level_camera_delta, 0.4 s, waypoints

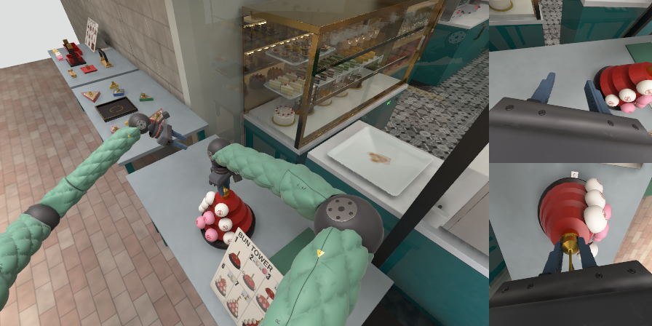R -90 751 633, 0 100 0, -53 0 -85, 29. L -290 712 887, 75 64 17, 23 0 -97, 56. Base. Camera 998, -1 69 72, 100 1 0

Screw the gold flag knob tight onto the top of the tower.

R498500500500500500572 L501500500 B500500500
